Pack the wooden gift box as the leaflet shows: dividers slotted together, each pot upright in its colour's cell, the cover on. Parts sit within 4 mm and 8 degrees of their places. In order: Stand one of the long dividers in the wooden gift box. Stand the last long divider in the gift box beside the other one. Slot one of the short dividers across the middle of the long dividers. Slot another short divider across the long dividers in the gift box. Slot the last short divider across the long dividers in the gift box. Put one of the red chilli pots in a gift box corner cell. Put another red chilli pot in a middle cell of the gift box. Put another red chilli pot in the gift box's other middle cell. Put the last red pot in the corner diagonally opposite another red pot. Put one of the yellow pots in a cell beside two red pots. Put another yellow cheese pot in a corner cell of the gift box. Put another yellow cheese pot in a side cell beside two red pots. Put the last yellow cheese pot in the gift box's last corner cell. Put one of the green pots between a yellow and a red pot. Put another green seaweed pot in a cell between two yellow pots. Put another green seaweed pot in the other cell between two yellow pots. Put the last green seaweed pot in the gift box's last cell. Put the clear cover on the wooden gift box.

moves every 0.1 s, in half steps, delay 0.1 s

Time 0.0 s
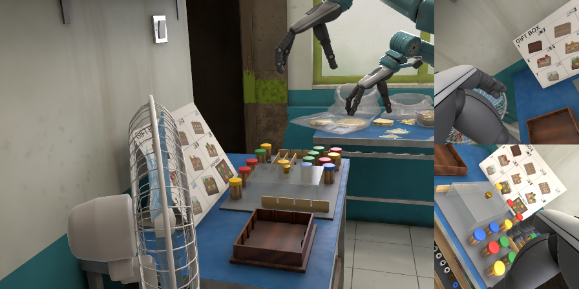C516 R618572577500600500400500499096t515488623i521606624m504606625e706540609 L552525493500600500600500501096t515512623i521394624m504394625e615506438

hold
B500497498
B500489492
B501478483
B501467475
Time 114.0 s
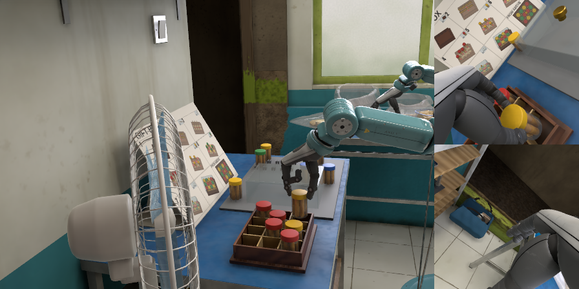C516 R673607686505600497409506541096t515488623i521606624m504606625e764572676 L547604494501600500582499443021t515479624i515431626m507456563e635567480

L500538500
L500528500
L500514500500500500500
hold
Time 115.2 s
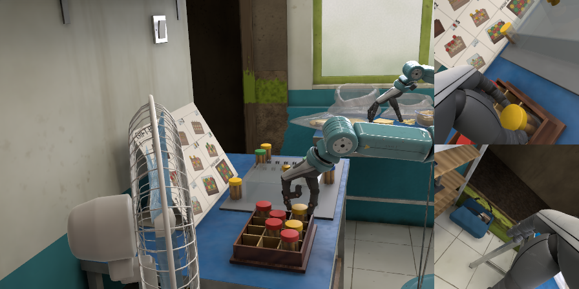C516 R673607686505600497409506541096t515488623i521606624m504606625e764572676 L547611494501600500582499443025t515482624i515428626m507456563e635569481

L496460507500496500500t500507500i500491500m500501504
L480448531500486500500m500501507
L463450558500474500500t500504500m500501507
L450462575500466500500t500499500m500500506
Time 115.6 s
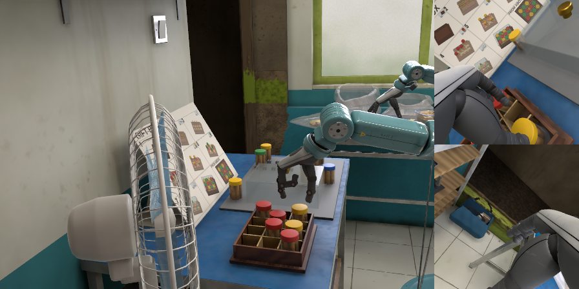C516 R673607686505600498409506541096t515488623i521606624m504606625e764572676 L544603498501600500586499449034t515488624i515421626m507457568e634567481

L446478582502462501500t500499500m500500504
L445488584502462501500m500500503
L446494586499462502500
L444498585499462502500
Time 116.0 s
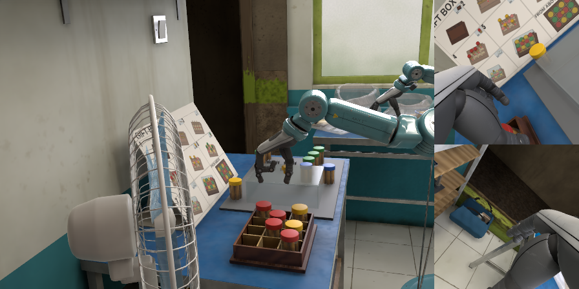C516 R673607686505600498409506541096t515488623i521606624m504606625e764572676 L531598518501600500597499477034t515487624i515420626m507457574e621568495

L444500585499460502500
L444504585499460502500
L444506585499462502500
L445512584499462502500
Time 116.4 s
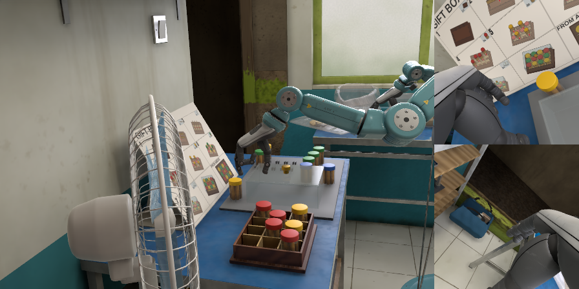C516 R673607686505600498409506541096t515488623i521606624m504606625e764572676 L519599536501600500600499506034t515487624i515420626m507457574e610565515

L449518578499464502500
L462526562499472502500
L478530539499482502500
L490522518
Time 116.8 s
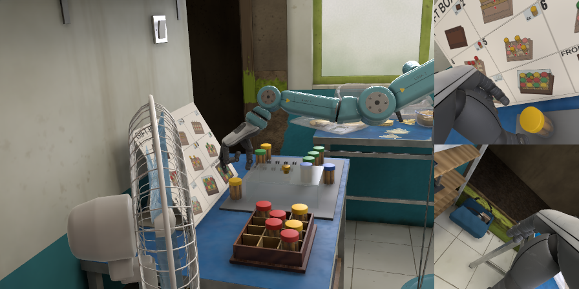C516 R673607686505600498409506541096t515488623i521606624m504606625e764572676 L510603549500600500596500527034t515487624i515420626m507457574e604557532

L496510505
hold
hold
hold
hold
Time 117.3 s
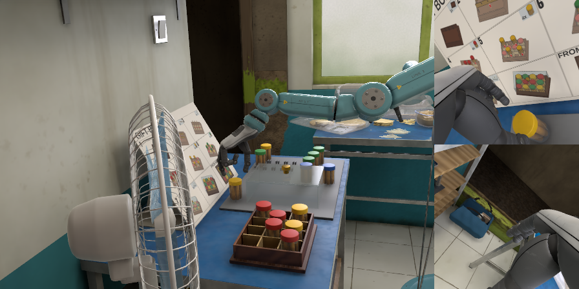C516 R673607686505600497409506541096t515488623i521606624m504606625e764572676 L510604549500600500596500527034t515487624i515420626m507457574e603556533

hold
L501502498
hold
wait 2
L502516501t500495500i500506500
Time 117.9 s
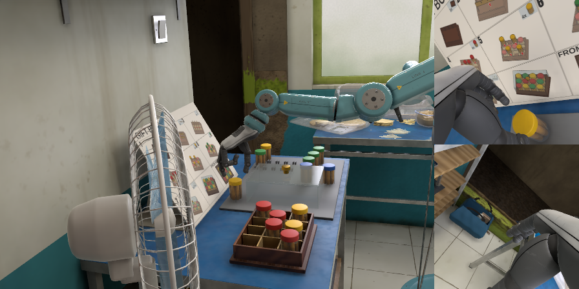C516 R673607686505600497409506541096t515488623i521606624m504606625e764572676 L510604549500600500596500527034t515487624i515420626m507457574e603556533

L501532502
L501538502t500495500
L499530502t500496500i500507500
L500518500t500496500i500507500
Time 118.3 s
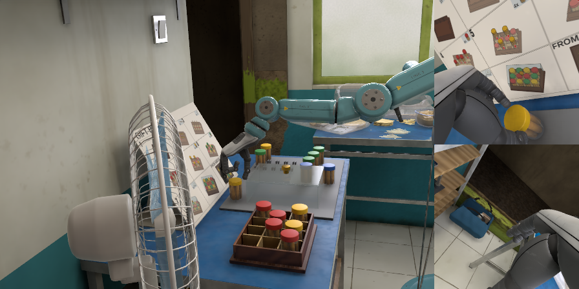C516 R673607686505600497409506541096t515488623i521606624m504606625e764572676 L510610549500600500596500527026t515482624i515425626m507457574e604557534

Lt500496500i500507500
Lt499500500i500503500
L500498500t500496499i501506498
L500480500t500492498i501510497m500500498
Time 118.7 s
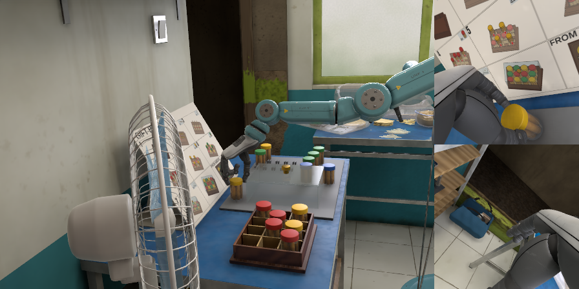C516 R673607686505600497409506541096t515488623i521606624m504606625e764572676 L510612549500600500596500527022t515481625i515430626m507457574e604557535

L501458498t501488498i501511497m500500497
L501430490i501510498m500500497
L504412480500498500500m500500497
L508408459501496498500m500500497
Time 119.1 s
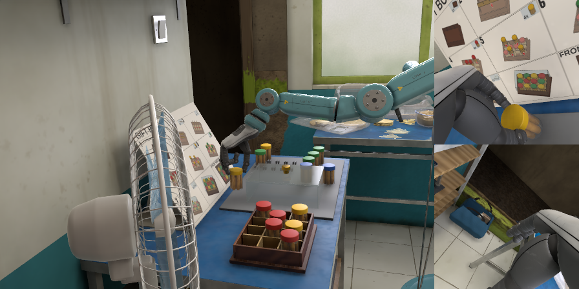C516 R673607686505600497409506541096t515488623i521606624m504606625e764572676 L510598547499600500596501528021t515480624i515431625m507457570e604557531

L514416435501494498500m500500497
L517436411500492500500
L519458397500492500500m500500497
L521478389501492498500
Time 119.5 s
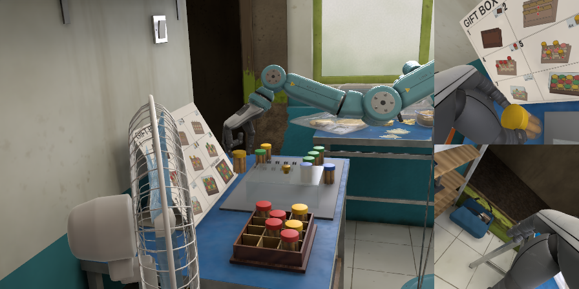C516 R673607686505600497409506541096t515488623i521606624m504606625e764572676 L514585530499600500595501533021t515480624i515431625m507457567e605558519

L522492387501492498500
L520502387500490500500m500499498
L520508387500490500500
L521520391498492499500
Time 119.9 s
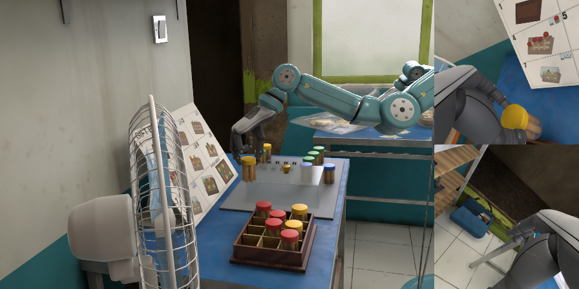C516 R673607686505600497409506541096t515488623i521606624m504606625e765572676 L519584506500600501592500539021t515480624i515431625m507456564e610560505

L520532401498492499500m500499498
L513540431
L507542462500496500500
L502528486
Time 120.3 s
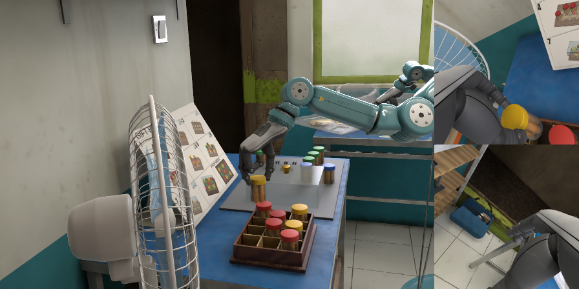C516 R673607686505600497409506541096t515488623i521606624m504606625e765572676 L522592491500600500591500542022t515480624i515431625m507455563e615562498

L501510496
hold
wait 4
L499498502
hold
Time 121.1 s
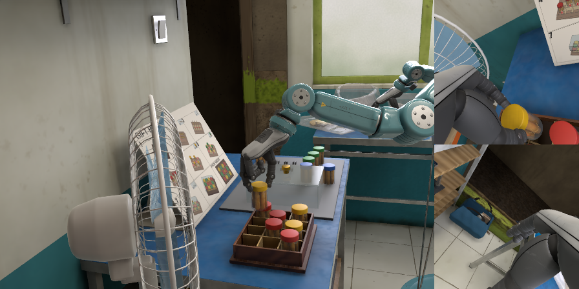C516 R673607686505600497409506541096t515488623i521606624m504606625e764572676 L522593490500600500590500543022t515480624i515431625m507455562e615562498

L499500502
hold
hold
hold
L499520498
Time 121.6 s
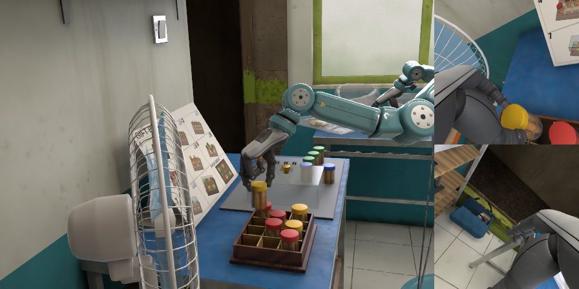C516 R673607686505600497409506541096t515488623i521606624m504606625e764572676 L522593491500600500590500543022t515480624i515431625m507455562e615562498

L497538495502500499500
L499548498
L500548500
L500550500
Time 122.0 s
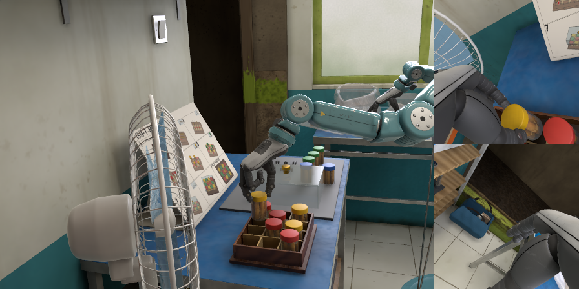C516 R673607686505600497409506541096t515488623i521606624m504606625e764572676 L522602490501600501590499543022t515480624i515431625m507455562e616564499

L500548500
L500540500
L500528500
hold
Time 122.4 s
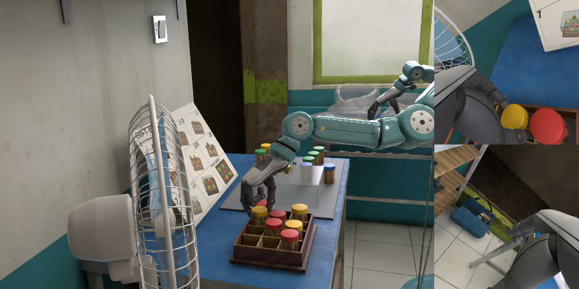C516 R673607686505600497409506541096t515488623i521606624m504606625e764572676 L522611490500600501590499543022t515480624i515431625m507455562e616566501

L500504500
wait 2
Lt500492499i501508499
L500500500t500497500i500503500
Lt500501500i500499500
L500500500t500501500
Lt500502500i500498500
L500496500t500499500i500501500
L499480502t500502500i500498500
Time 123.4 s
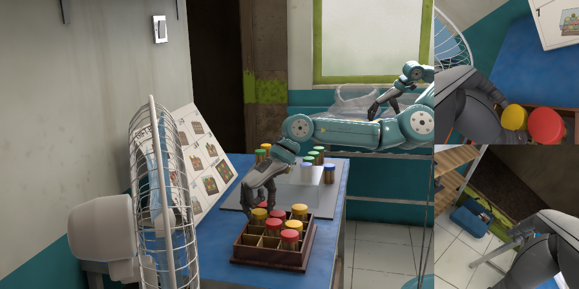C516 R673607686505600497409506541096t515488623i521606624m504606625e764572676 L522611490500600501590499543025t515482624i514429626m507455562e616566501

L502460507500502500500t500507500i500491500m500501504
L508444534499508502500m500502507
L517440562500512500500t500504500m500501508
L524454587500516500500t501500500i501498500m499500506
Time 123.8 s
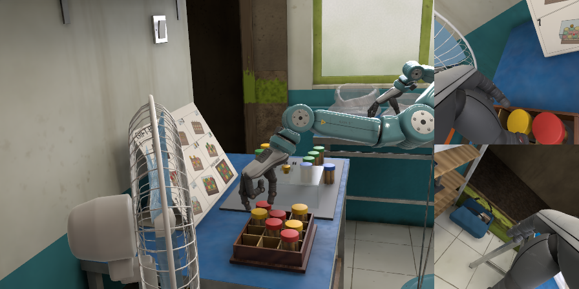C516 R673607686505600497409506541096t515488623i521606624m504606625e764572676 L523602495500600501592500539034t515488625i514421626m507457567e617567500

L527470602500520500500m499500505
L529484609501522498500t500499500e507518519
L529490609501522498500m500500502
L529498609501522498500
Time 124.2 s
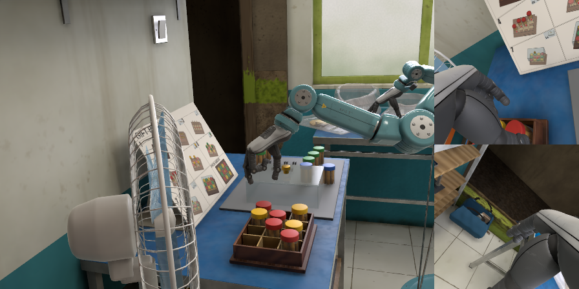C516 R673607686505600497409506541096t515488623i521606624m504606625e764572676 L528596516500600500597500526033t515487625i515420626m506457573e619571504

L529500609500522500500
L529500611500522500500
L529500611502522501500
L529500609502522499500
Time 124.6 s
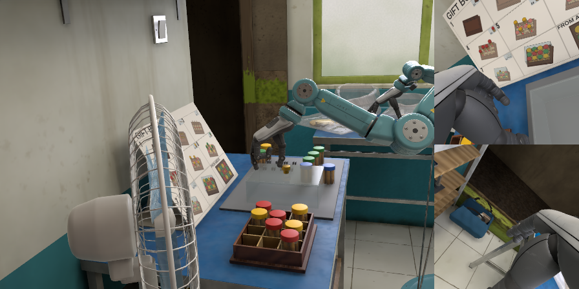C516 R673607686505600498409506541096t515488623i521606624m504606625e764572676 L534596540500600500599500510033t515487624i515420626m506457574e619575512

L531500610501522498500
L529498609500520500500
L529500609500520500500
L529500609500522500500
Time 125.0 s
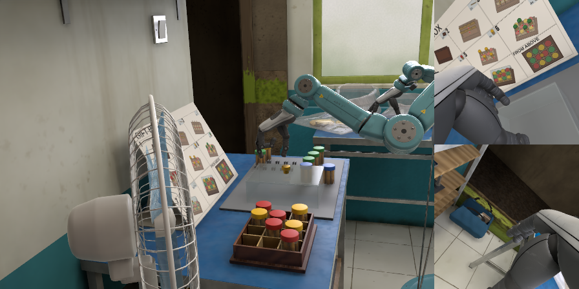C516 R673607686505600498409506541096t515488623i521606624m504606625e764572676 L540596560500600500600500497033t515487624i515420626m506457574e618576520

L529500609500522500500
L529500609500522500500
L531500612500522500500
L529500611502522501500e494486555
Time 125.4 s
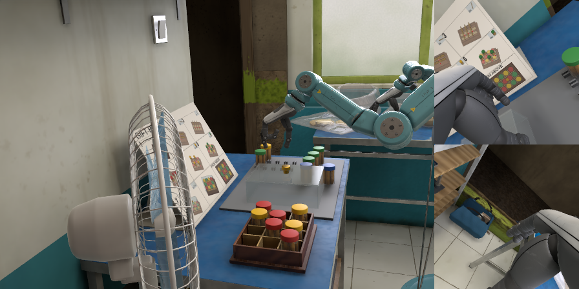C516 R673607686505600498409506541096t515488623i521606624m504606625e764572676 L545596584500600500598500481033t515487624i515420626m506457574e617576532

L529500609502522501500e485476541
L530504607500522500500e476466537
L530506607500522500500e485468548
L528512605500520500500e498476560
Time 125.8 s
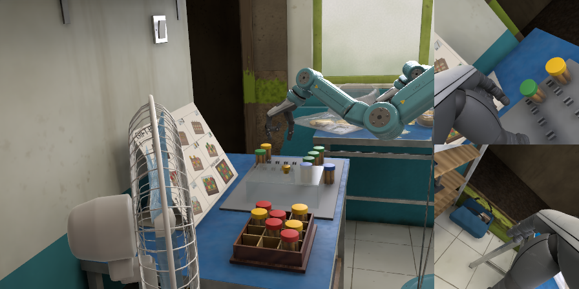C516 R673607686505600498409506541096t515488623i521606624m504606625e764572676 L552596610500600499593500463033t515487624i515420626m506457574e614569545

L528516601502520499500
L521524575502514501500
L513528548502510501500
L506520523
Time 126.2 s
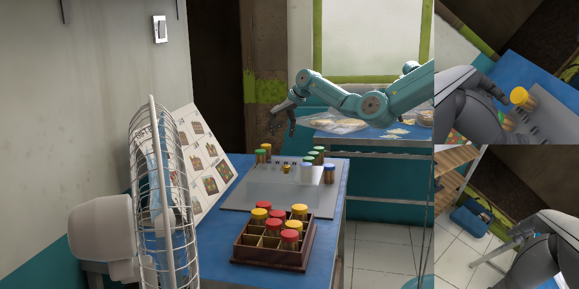C516 R673607686505600497409506542096t515488623i521606624m504606625e764572676 L557599627500600500588500453033t515487624i515420626m506457574e615566555

hold
hold
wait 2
B501500500
B510501500
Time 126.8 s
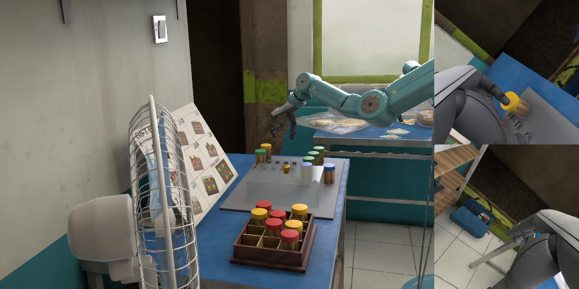C516 R673607686505600497409506541096t515488623i521606624m504606625e764572676 L557602630500600500587500451033t515487624i515420626m506457574e616566557

B524502500
B535503500
B535503500
B525502500
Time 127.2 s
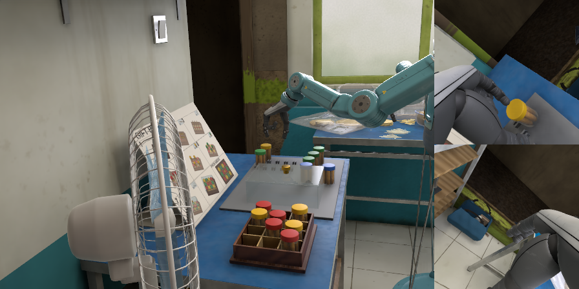C516 R662607690505600497409506541096t515488623i521606624m504606625e752572681 L546602634500600500587500451033t515487624i515420626m506457574e603567561

hold
hold
hold
hold
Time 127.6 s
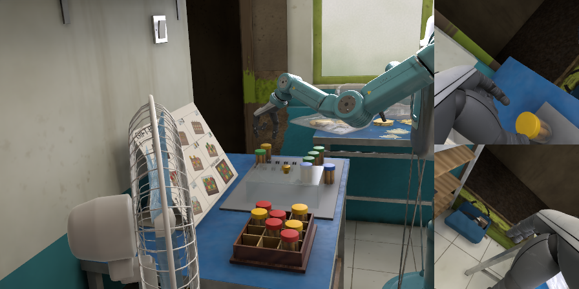C516 R659607691505600497409506541096t515488623i521606624m504606625e750572682 L543602636500600500587500451033t515487624i515420626m506457574e601566562

hold
hold
hold
hold
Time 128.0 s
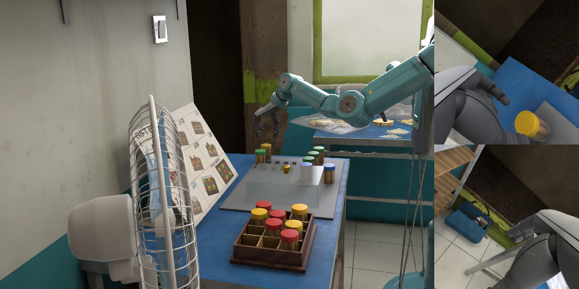C516 R659607691505600497409506541096t515488623i521606624m504606625e750572682 L543602635500600500587500451033t515487624i515420626m506457574e601566562

L498522501t500499500i500501500
L498544501t500495500i500505500
L499550502
L499542502t500495500i500506500
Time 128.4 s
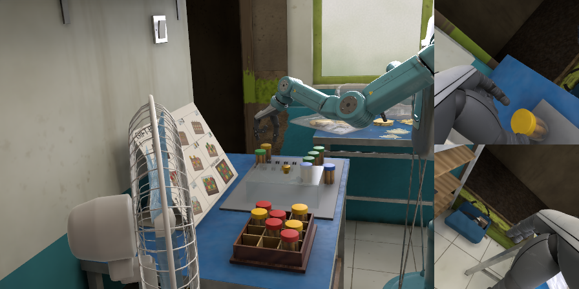C516 R659607691505600497409506541096t515488623i521606624m504606625e750572682 L543608636500600500587500451030t515485625i515423626m506457574e603568562

L500526500t500496500i500506500
Lt500496500i500506500
Lt500496500i500507500
L500496500t500500499i500502500
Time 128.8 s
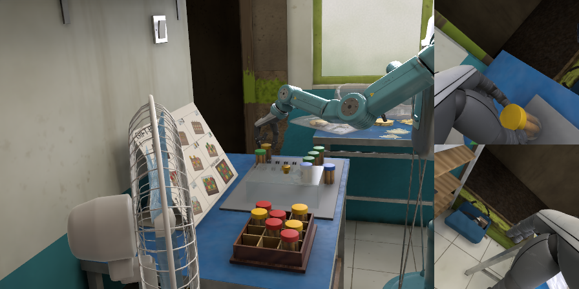C516 R659607691505600497409506541096t515488623i521606624m504606625e750572682 L543612636500600500587500451023t515480625i515429626m506457574e603569562

L500480500t500496499i500505498
L499456498t501491498i501509497m500500497
L497430491500498500500t501488498i501511497
L496414478m500500497
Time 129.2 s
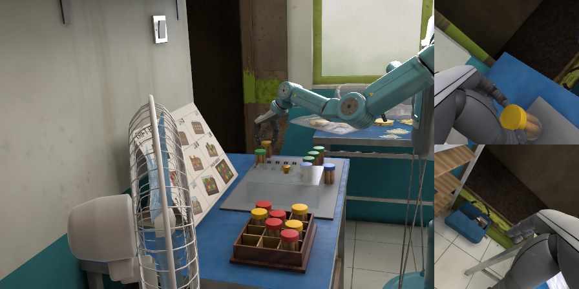C516 R659607691505600497409506541096t515488623i521606624m504606625e750572682 L542606635500600500587500451021t515480624i515431625m506456572e602567562

L493412456500494500500m500500497
L488420431500492500500m500500497e472490454
L483438411500490500500m500500497e470492434
L481456398498488499500
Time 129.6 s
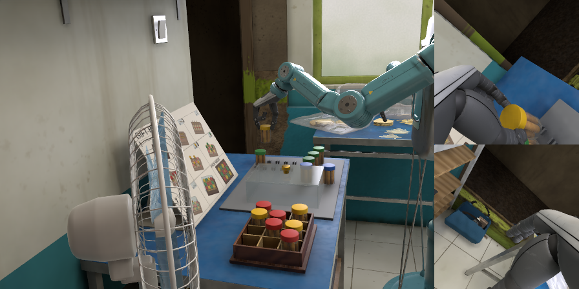C516 R659607691505600497409506541096t515488623i521606624m504606625e750572682 L540588625499600501589501455021t515480624i515431625m506456569e597565552

L481476392499486498500m500500497
L480486389499486498500
L478494387501486498500
L478498387500486500500t500489498m500499497
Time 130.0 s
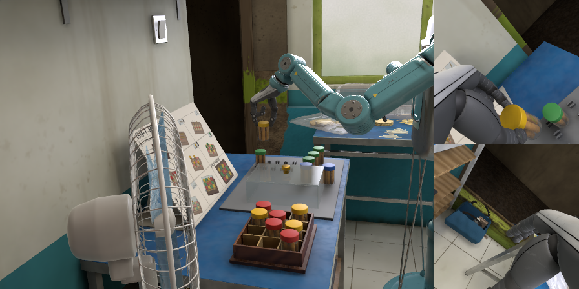C516 R659607691505600497409506541096t515488623i521606624m504606625e750572682 L537583605500600500593500463021t515480624i515431625m506456566e595567540

L478502387498486499500
L480502387498486499500
L480500387498488499500
L480500389500488500500
